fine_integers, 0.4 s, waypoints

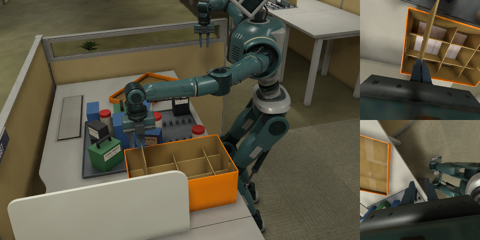R 274 -268 319, 1 0 -100, -100 0 -1, 26. L 508 596 258, 0 -1 -100, -96 -28 0, 2. Base. Camera 294 1526 949, 6 -84 -53, -100 -5 -4
27425,-26756,31862,-22171,22210,-113,2578,50791,59565,25771,25049,-18887,42,185,0,0,0

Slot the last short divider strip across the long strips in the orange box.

27436,-26740,31866,-22172,22212,-114,2578,50920,59347,14907,25007,-18857,140,0,-11,19,0
